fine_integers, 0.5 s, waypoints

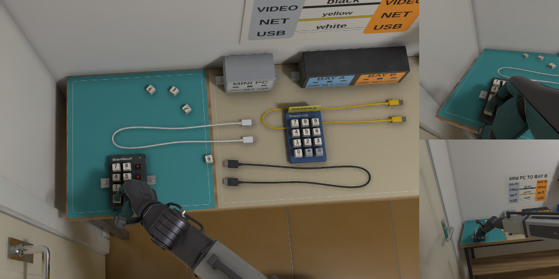R 654 410 48, 4 62 -78, 94 -29 -18, 11, tips 15 26 121, 15 69 123, 6 36 86, -8 31 78, -18 32 70. Base. Camera 384 285 1340, 26 -10 -96, -34 -94 1
65378,40955,4755,-21076,-14554,-5589,1139,1502,2599,12145,1496,6894,12299,629,3582,8623,-832,3119,7824,-1821,3209,7017,0,0,0

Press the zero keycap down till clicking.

65280,41104,3685,-21050,-14647,-5539,1167,1518,2552,12143,1471,6925,12322,622,3552,8546,-831,3111,7799,-1800,3222,7018,7,-3,-3
